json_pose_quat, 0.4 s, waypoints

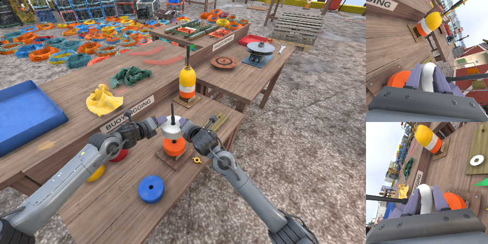R 713 -170 929, 91 6 -41, -26 -67 -69, 33. L 754 -67 930, 62 -68 -40, -27 -66 70, 33. Base. Head -16 46. Camera 237 -22 1447, 67 -19 -72, -28 -96 0
{"right": {"position": [0.713, -0.170, 0.929], "rotation": [0.244, -0.775, 0.324, -0.486], "gripper": 0.033}, "left": {"position": [0.754, -0.067, 0.930], "rotation": [0.410, 0.837, 0.014, 0.362], "gripper": 0.033}, "base": [0.000, 0.000, 0.000], "head": [-0.281, 0.801]}

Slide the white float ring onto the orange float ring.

{"right": {"position": [0.714, -0.165, 0.862], "rotation": [0.255, -0.767, 0.311, -0.500], "gripper": 0.032}, "left": {"position": [0.750, -0.075, 0.861], "rotation": [0.421, 0.827, 0.009, 0.372], "gripper": 0.032}, "head": [-0.281, 0.803]}
